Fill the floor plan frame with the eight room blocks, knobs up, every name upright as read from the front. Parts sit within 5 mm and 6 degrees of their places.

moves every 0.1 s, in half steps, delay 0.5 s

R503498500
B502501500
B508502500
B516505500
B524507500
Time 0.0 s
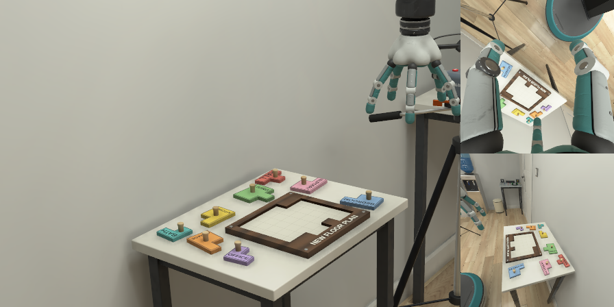C519 R588609635500600500420500440158t500410647i585472647m553573647r447573647l415472647e641482577

B532510500
B538511500
B543513500
B546514500
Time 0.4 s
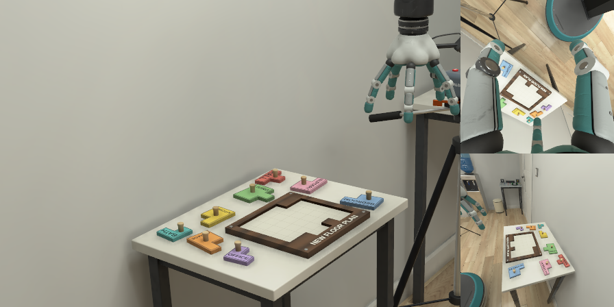C519 R586609637500600500420500440158t500410647i585472647m553573647r447573647l415472647e638482579

B549515500
B550515501
B550515501
B549514500
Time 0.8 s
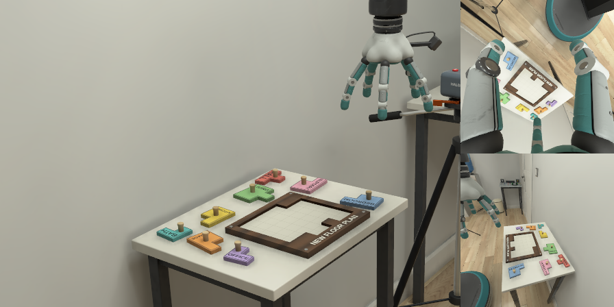C519 R574609646500600500420500440158t500410647i585472647m553573647r447573647l415472647e629482586

B546514500
B542513500
B537511500
B531509500
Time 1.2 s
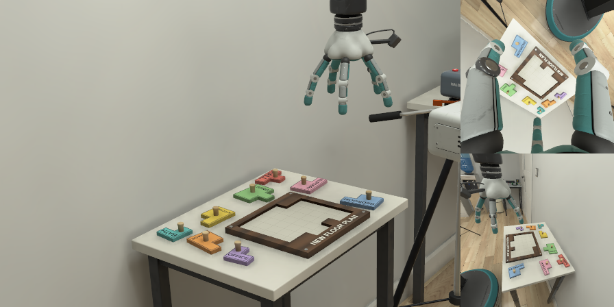C519 R555609659500600500420500440158t500410647i585472647m553573647r447573647l415472647e611482599

B525507500
B517505500
B509503500
hold
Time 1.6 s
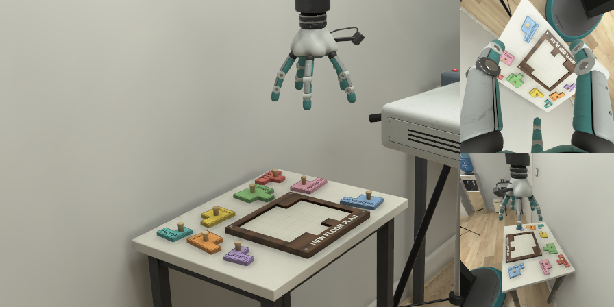C519 R537609672500600500420500440158t500410647i585472647m553573647r447573647l415472647e591482614

hold
hold
hold
hold
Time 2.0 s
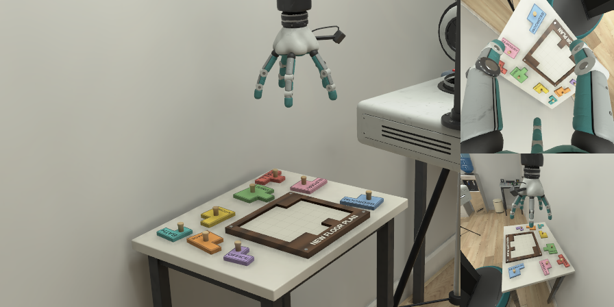C519 R531610678500600500420500440158t500410647i585472647m553573647r447573647l415472647e585482618

R490500502500506500500t500503500i497501500m498497500r502497500l503501500
R479502502500512500500t500507500i493502500m496494500r504494500l507502500
R463506503501518501500t500509500i491503500m495493500r505493500l509503500
R451508505501524501500t500510500i491503500m494492500r506492500l509503500
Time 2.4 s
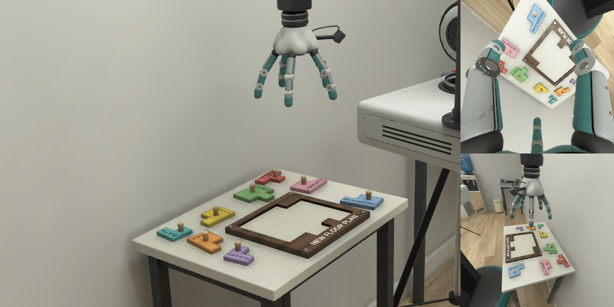C519 R531609677500600500420500440158t500410647i585472647m553573647r447573647l415472647e584482619

R445508505500528500500t500509500i491503500m494492500r506492500l509503500
R445508505499528501500t500507500i490503500m494492500r506492500l510503500
R443508504499528501500t500505500i490503500m494491500r506491500l510503500
R445508505501528501500t500505500i490503500m494491500r506491500l510503500
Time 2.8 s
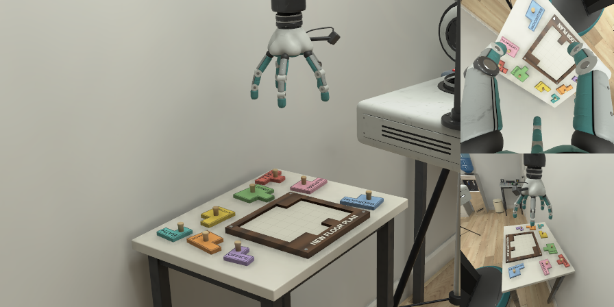C519 R527610678500600500416500445152t500416647i580474647m549568647r451568647l420474647e582483620

R445510505501526501500t500506500i490504500m494491500r506491500l510504500
R445508505500526500500t500507500i490504500m493491500r507491500l510504500
R445508505499528501500t500508500i489504500m493491500r507491500l511504500
R444510506500528503500t500509500i489503500m493491500r507491500l511503500
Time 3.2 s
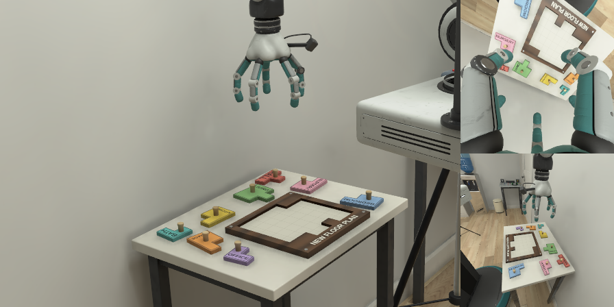C519 R514612679500600500407500463128t500427647i568478647m542558647r458558647l432478647e575487623

R445510505501526501500t500509500i489503500m493491500r507491500l511503500
R446508504500526500500t500508500i489503500m493491500r507491500l511503500
R458506503500522500500t500509500i489504500m493491500r507491500l511504500
R473504502501514501500t500510500i489504500m493491500r507491500l511504500
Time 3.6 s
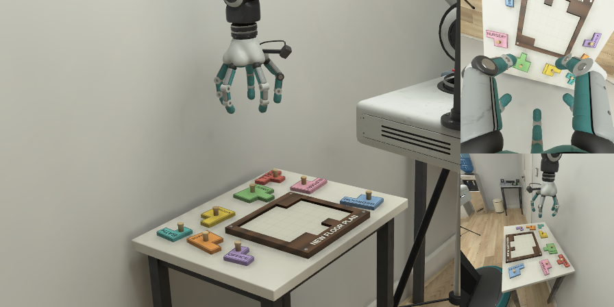C519 R500615680501600500401500486102t500436647i554483647m533545647r467545647l446483647e565494627

R489500500500506503500t500511500i489504500m493490500r507490500l511504500
Rt500511499i489504499m493490499r507490499l511504499
Rt500510499i489504499m493490499r507490499l511504499
Rt500510500i489503500m493491500r507491500l511503500
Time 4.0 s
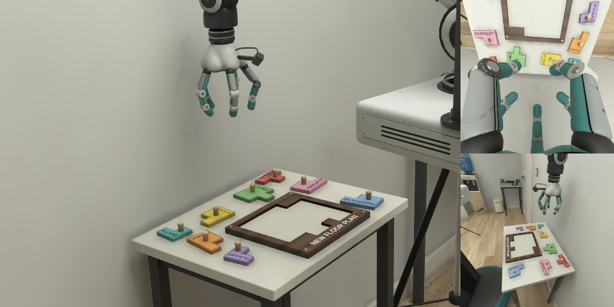C519 R489617681501600500400501504080t500446647i543486647m526536647r474536647l457486647e559499629

Rt500511500i495501500m497496500r503496500l505501500
Rt500511500i495501500m497496500r503496500l505501500
Rt500511500
Rt500502499i494502498m497495498r503495498l506502498
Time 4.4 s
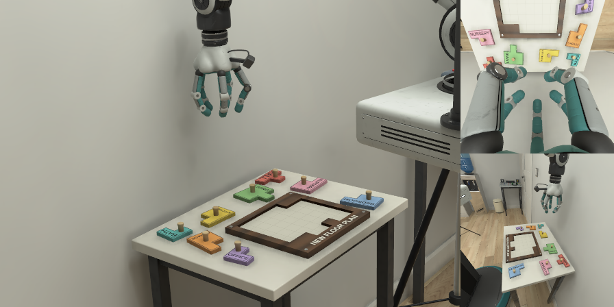C519 R486618681500600500400500508048t500461646i528491647m517523647r483523647l472491647e556502630

R506496500t500510495i483506491m490486491r510486491l517506491
Rt500503500i500501500m501500500r499500500l500501500
R506496500t500502499i498501499m499498499r501498499l502501499
Rt500507497i491503495m494492495r506492495l509503495
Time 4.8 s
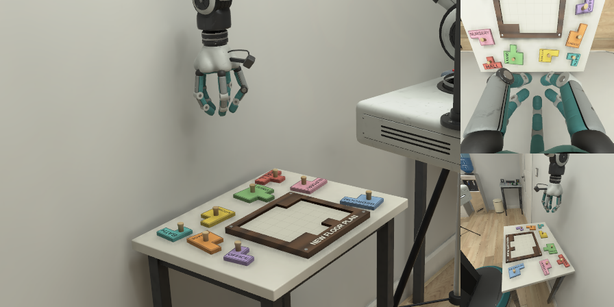C519 R486618681500600500400500508030t500475647i521493647m512518647r488518647l479493647e556502630

Rt500499502i505498503m503504503r497504503l495498503
Rt500499501i502499501m501501501r499501501l498499501
R506500497t500496503i509498504m505507504r495507504l491498504
R515504493
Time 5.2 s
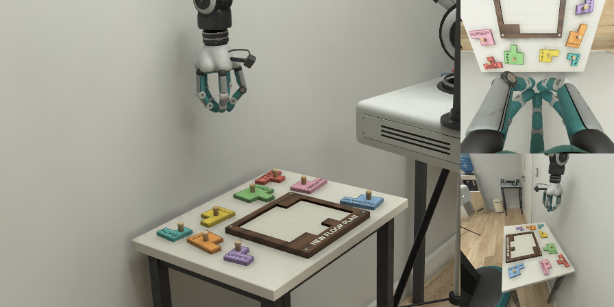C519 R486617681500600500400500508018t500480645i514496644m509512644r491512644l486496644e557501630

R529512484
R546522475
R559530468
R567534462
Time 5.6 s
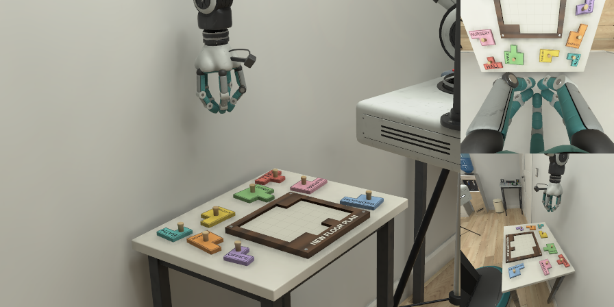C519 R487618681500600500400500508018t500480645i515495645m509513645r491513645l485495645e557501630

R572536461
R573538459
R572536461
R566532464
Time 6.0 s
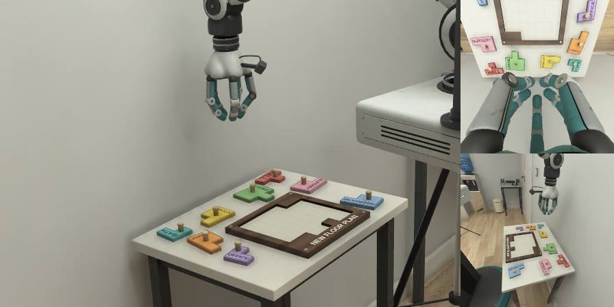C519 R495622676500600500400500508024t500479647i519494646m512516647r488516647l481494646e560497628

R556528468
R541520478
R527512487
hold
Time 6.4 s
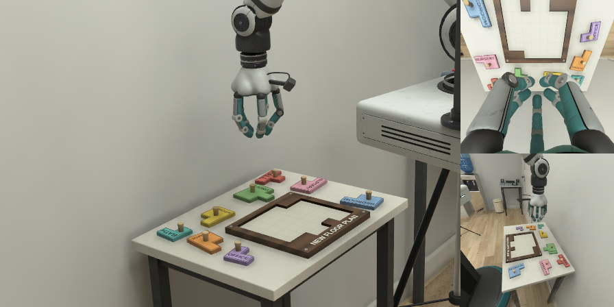C519 R510631668499600500400499508025t500479647i519494646m512516647r488516647l481494646e565493625

hold
R501498499
hold
hold
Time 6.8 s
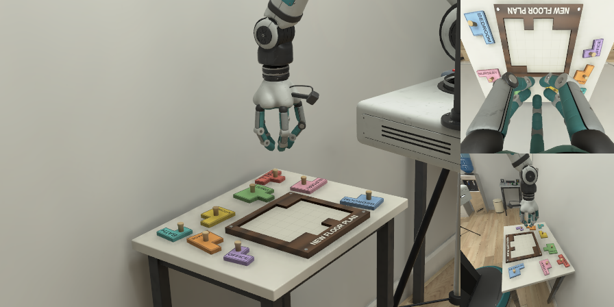C519 R519636663500600500400500508025t500479647i519494646m512516647r488516647l481494646e567491625

R493504502500486500500
R482510504500470500500
R466518506500448500500
R452524509501428501500
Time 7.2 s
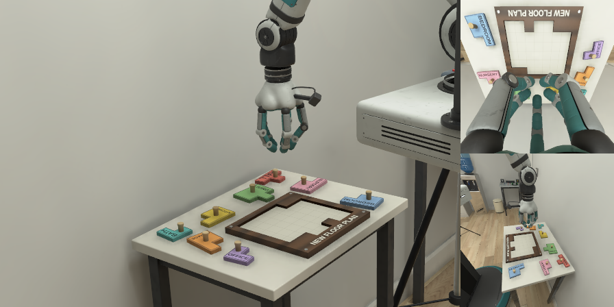C519 R519636663500600500400500508025t500479647i519494646m512516647r488516647l481494646e567491625

R446530512501418501500
R445530511500416500500
R445530511500416500500
R444530509501414501500
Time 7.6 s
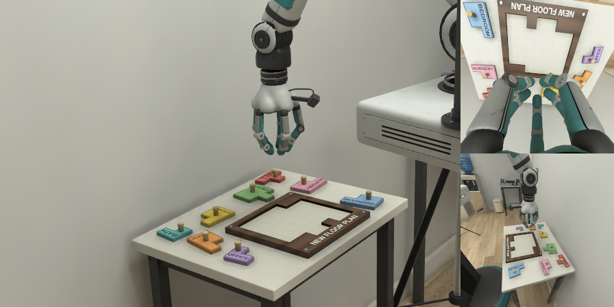C519 R515639663500600500401500486025t500479647i519494646m512516647r488516647l481494646e564494626

R444530509501414501500
R445530511500414500500
R445534511499416501500
R446540509500418503500
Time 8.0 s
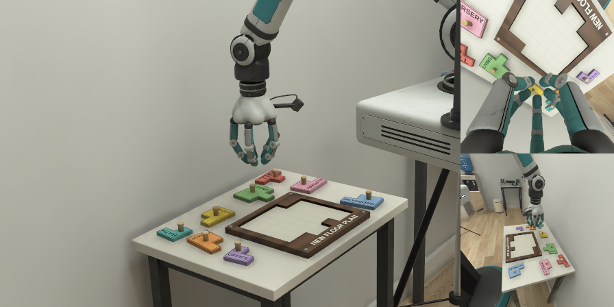C519 R502646666501600500428500430025t500479647i519494646m512516647r488516647l481494646e554503630

R452550509501424501500
R459556508501434501500
R473552505500456503500
R489540503500480503500
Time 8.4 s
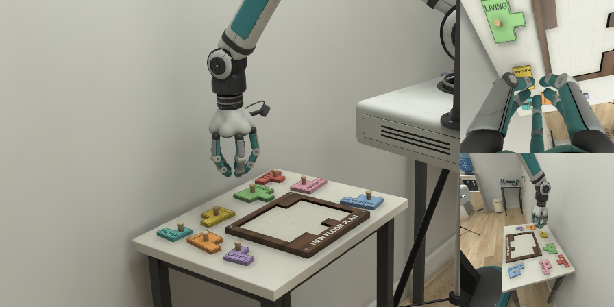C519 R489653668501600500485500401025t500479647i519494646m512516647r488516647l481494646e546514632

R499522501501494501500
hold
R504498499500500500500
hold
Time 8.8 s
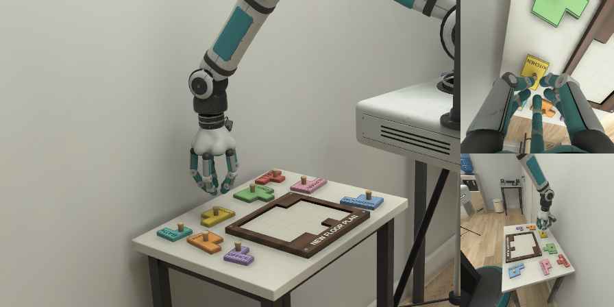C519 R480665670500600500532500405025t500479647i519494646m512516647r488516647l481494646e539526634

R503500500
R503516500
R503532497t500502500i499500500m499498500r501498500l501500500
R503536497t500501500m499499500r501499500
R503528500t500504498i494502497m496495497r504495497l506502497
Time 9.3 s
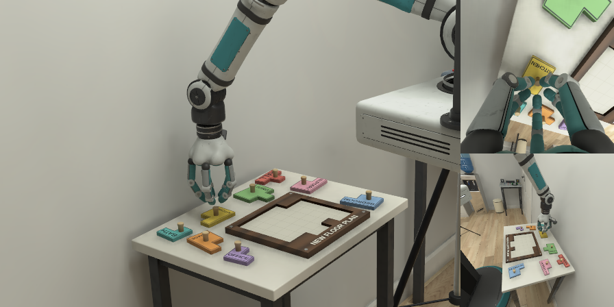C519 R480668670500600500535500406025t500479647i519494646m512516647r488516647l481494646e538529635

R503514500t500501500i499500500m499499500r501499500l501500500
Rm500499500r501499500
Rt500502499i497501499m498497498r502497498l503501499
R503498500t500501500i500500501m500499500r500499500l500500501
